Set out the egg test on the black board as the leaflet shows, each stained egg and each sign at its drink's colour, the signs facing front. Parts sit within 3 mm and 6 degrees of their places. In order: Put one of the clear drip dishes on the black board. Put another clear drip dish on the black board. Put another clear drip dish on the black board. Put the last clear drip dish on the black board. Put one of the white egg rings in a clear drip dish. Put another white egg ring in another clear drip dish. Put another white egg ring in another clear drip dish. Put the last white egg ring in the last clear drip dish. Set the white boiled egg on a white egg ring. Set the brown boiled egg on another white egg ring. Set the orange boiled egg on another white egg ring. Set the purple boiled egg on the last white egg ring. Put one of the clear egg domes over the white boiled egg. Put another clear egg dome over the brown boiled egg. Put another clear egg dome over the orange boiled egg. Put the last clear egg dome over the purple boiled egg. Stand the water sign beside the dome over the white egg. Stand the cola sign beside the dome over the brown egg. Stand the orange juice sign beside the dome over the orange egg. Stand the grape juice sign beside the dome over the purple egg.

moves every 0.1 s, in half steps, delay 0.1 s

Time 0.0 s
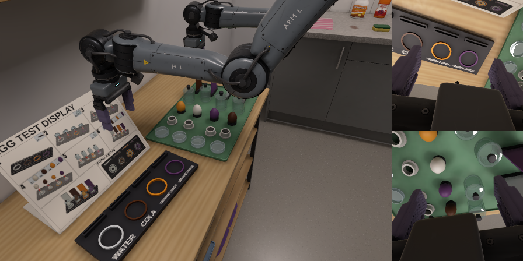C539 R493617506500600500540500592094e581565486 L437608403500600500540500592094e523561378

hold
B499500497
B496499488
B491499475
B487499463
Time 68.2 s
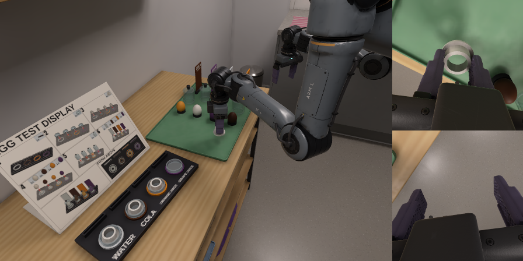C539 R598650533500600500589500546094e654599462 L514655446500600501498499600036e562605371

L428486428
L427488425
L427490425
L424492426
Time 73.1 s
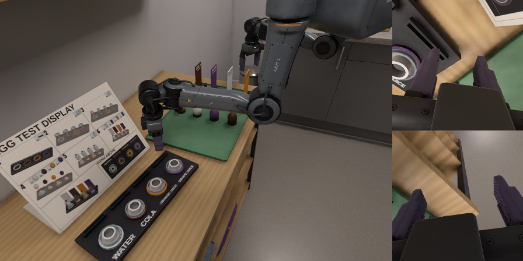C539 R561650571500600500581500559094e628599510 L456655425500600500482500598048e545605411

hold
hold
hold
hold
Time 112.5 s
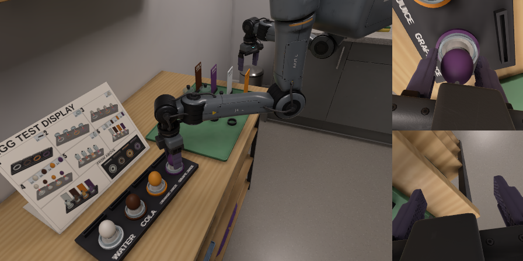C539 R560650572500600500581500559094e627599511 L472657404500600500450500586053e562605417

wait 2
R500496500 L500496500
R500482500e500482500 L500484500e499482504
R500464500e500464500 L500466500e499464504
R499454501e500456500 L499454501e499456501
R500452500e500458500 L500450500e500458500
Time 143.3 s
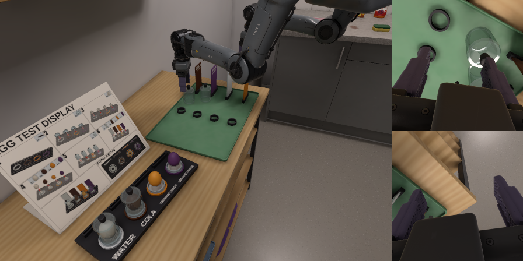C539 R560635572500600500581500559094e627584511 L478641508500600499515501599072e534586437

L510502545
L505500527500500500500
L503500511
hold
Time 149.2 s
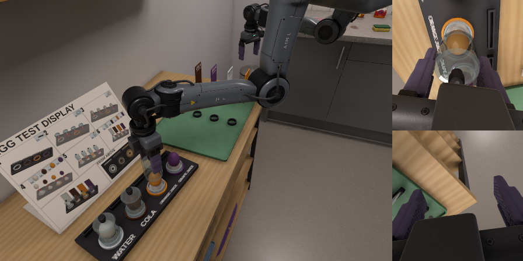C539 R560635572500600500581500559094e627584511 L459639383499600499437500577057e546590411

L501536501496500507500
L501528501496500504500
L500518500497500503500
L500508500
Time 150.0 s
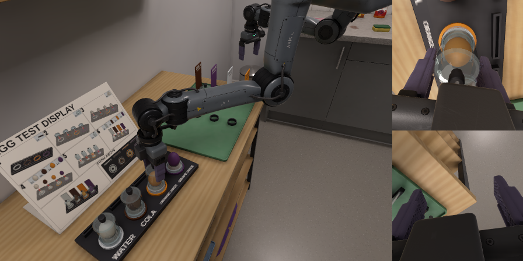C539 R560635572500600500581500559094e627584511 L460648383494600496437500577057e549590413

hold
hold
hold
hold
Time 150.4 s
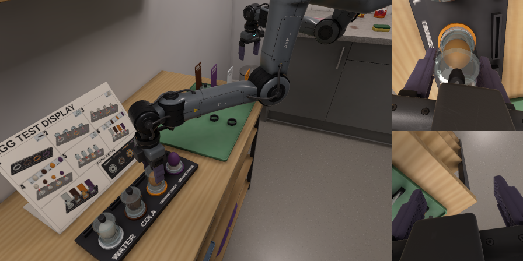C539 R560635572500600500581500559094e627584511 L459649383497600498437500577057e546590413

L499502499503500497500
L497504497503500494500
L497504497
L499504499501500499511
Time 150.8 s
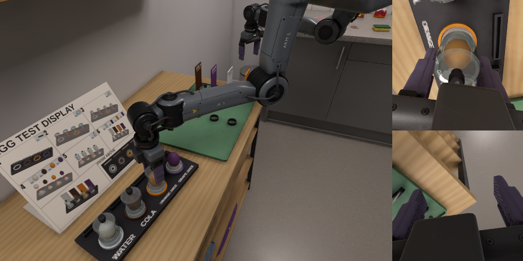C539 R560635572500600500581500559094e627584511 L459649383499600499437500577057e545590413

hold
hold
hold
hold
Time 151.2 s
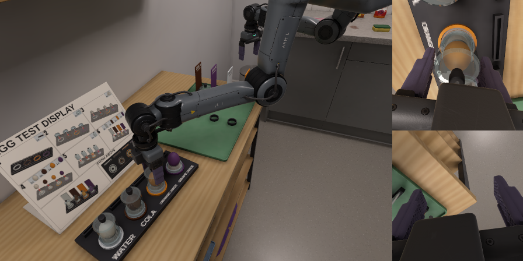C539 R560635572500600500581500559094e627584511 L459650383500600500437500577060e544590413

hold
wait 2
L501488499
L500474500
L500458500
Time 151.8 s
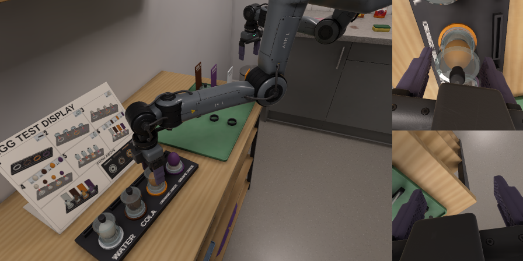C539 R560635572500600500581500559094e627584511 L459649383500600500437500577068e544590413

L502446507500500500504
L508450529
L516464556
L525478580501502499500
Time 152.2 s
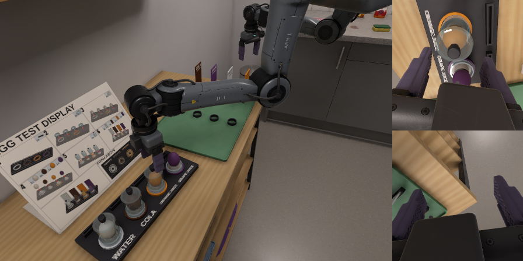C539 R560635571500600500581500559094e627584511 L460637387499600500437500577068e546590411

L528486594501504499500
L530494601500504500500
L531498602500504500500
L531502602501506499500
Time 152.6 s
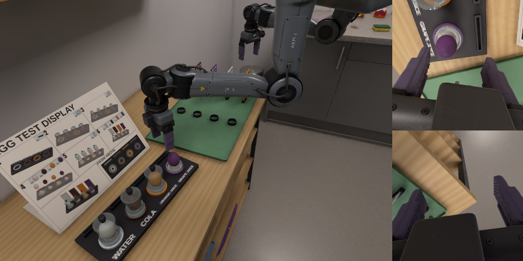C539 R560635572500600500581500559094e627584511 L467635408500600499439500579072e555590411

L528504602501506499500
L528508602501506499500
L530508601501506501500
L531506602501506501500
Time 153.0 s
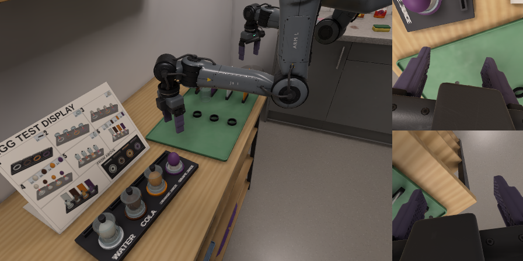C539 R560635572500600500581500559094e627584511 L474636430500600499442501582072e560590409

L531506602501508499500
L528508602501508499500
L527508604501506501500
L528506602501506501500
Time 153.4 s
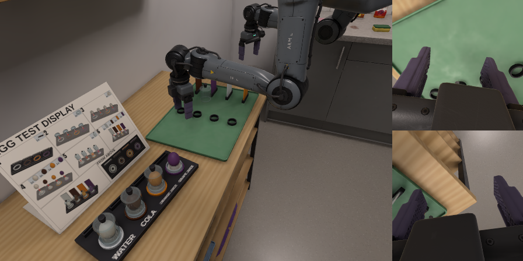C539 R560635572500600500581500559094e627584511 L481637453500600500447500585072e558590407

L530506601501508499500
L528506602501508499500
L528506602500506500500
L530506601500506500500
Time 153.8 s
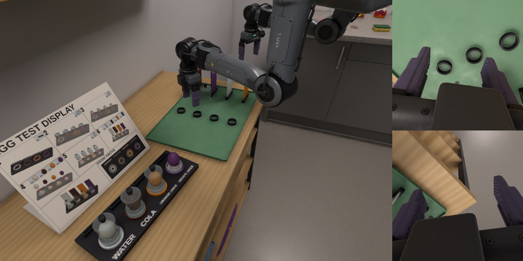C539 R560635572500600500581500559094e627584511 L487639476500600499451501587072e551590411

L530506601503506500500
L530506603503504500500
L530506604500504500500
L528506599500504500500
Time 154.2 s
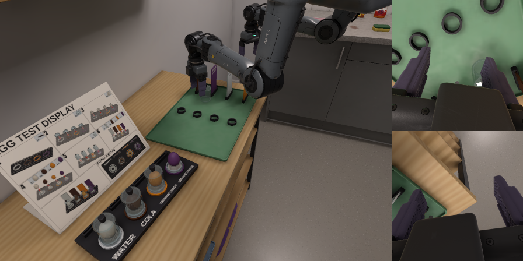C539 R560635572500600500581500559094e627584511 L494641498500600500454500589072e544590421

L528506594
L525506580
L518504563
L513502542
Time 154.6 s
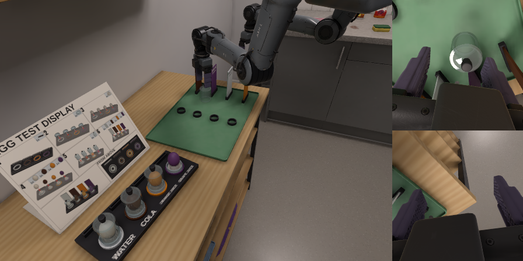C539 R560635572500600500581500559094e627584511 L500642517500600499456501590072e540587436

L508500524
L503500511
hold
L500500500
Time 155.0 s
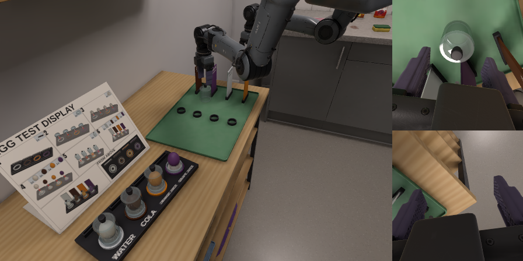C539 R560635572500600500581500559094e627584511 L501642522500600500455500590072e540586441

hold
L500502500
L501514499
L500530497
L500546497
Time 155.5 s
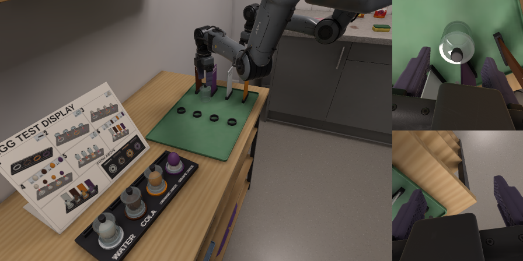C539 R560635572500600500581500559094e627584511 L502644522500600500456500590072e540586441

L500552500
L501540501
L500524500500500500478
L499512499
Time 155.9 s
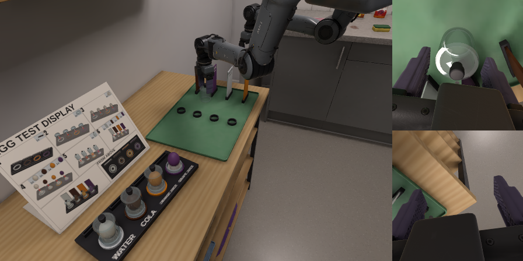C539 R560635572500600500581500559094e627584511 L502654522500600499456501590072e542585443

hold
hold
L500500500
hold
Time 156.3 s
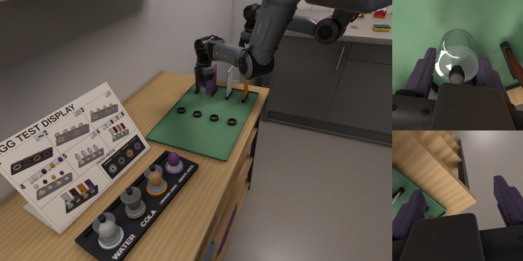C539 R560635572500600500581500559094e627584511 L502655522500600500456500590057e542585443

hold
hold
L500500500500500500504
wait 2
L500488500
L500474497
L497460486
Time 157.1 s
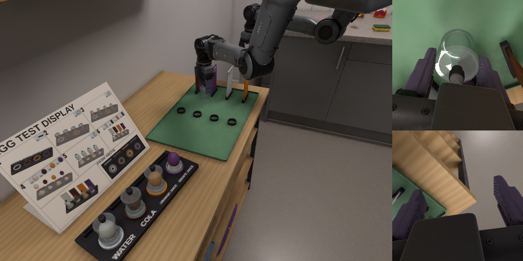C539 R560635572500600500581500559094e627584511 L502653522500600500456500590057e542585443

L493452469
L486452441
L480456416
L476464402500498500500
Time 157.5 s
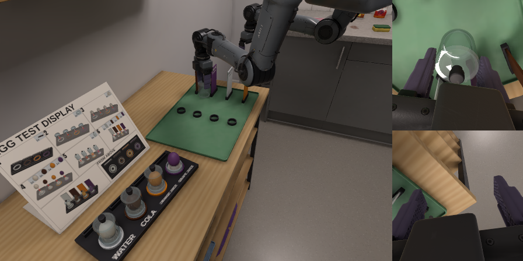C539 R560635572500600500581500559094e627584511 L499643512500600500456500590057e541587435

L475472398
L475476398e528508434
L475478398499498499500e533504441
L476480396499496499500
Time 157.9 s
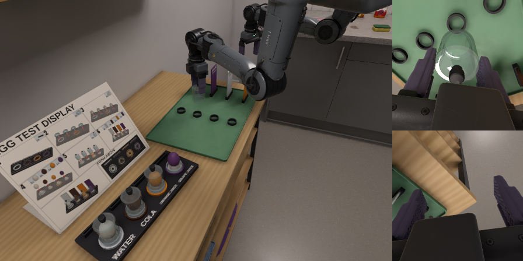C539 R560635572500600500581500559094e627584511 L494637493500600500455500589057e545590419

L473482396
L473484396499498501500
L475484398499498501500
L477482398500496500500
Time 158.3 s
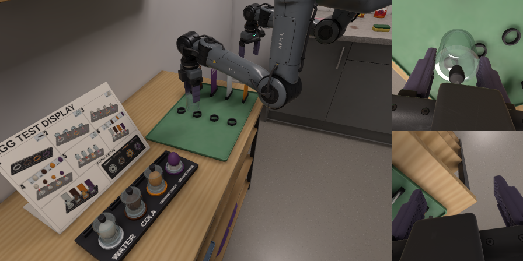C539 R560635572500600500581500559094e627584511 L488632467500600500453500588057e553590408

L476482396
L475482398
L473484396497498500500
L473486396
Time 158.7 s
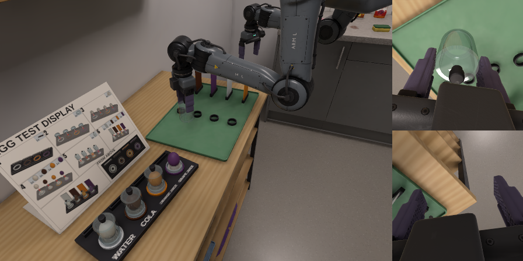C539 R560635572500600500581500559094e627584511 L482628444500600501452499587057e561589405

L475486398500498500500
L475490398500498500500
L475494398
L475502403497498500500
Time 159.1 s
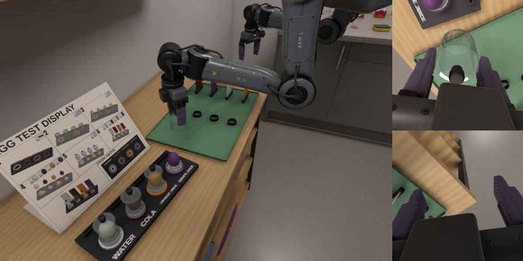C539 R560635572500600500581500559094e627584511 L476625421500600501450500587057e563589407

L478510415
L483526441
L492536468500500500500
L495534487
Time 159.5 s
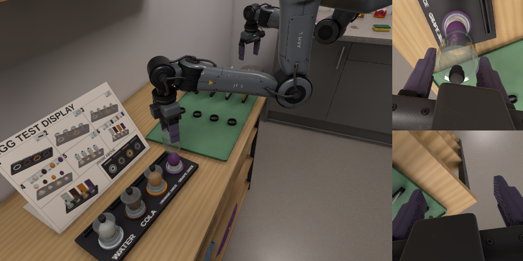C539 R560635572500600500581500559094e627584511 L472629405500600500450500586057e561589409

L497524497
L500514500
hold
hold
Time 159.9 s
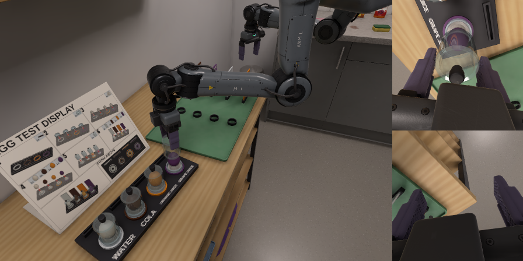C539 R560635572500600500581500559094e627584511 L472634404500600500450500586057e561590411

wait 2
L500514503499500501500
L502530504497500506500
L503540503496500507500
L503540503496500507500
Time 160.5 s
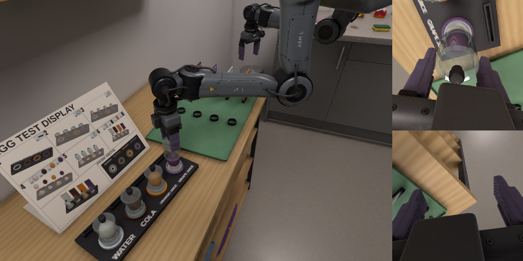C539 R560635572500600500581500559094e627584511 L472637404498600499450500586057e562589411

L501536501497500506500
L501528501497500506500
L501516501
L503508500
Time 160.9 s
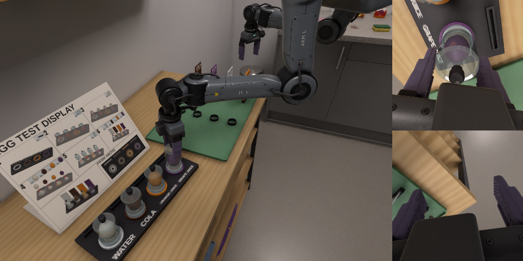C539 R560635572500600500581500559094e627584511 L472645405494600497450500586057e566589413

L501504499
L501502501501500499500
L499502501503500494500
L496504499504500493500
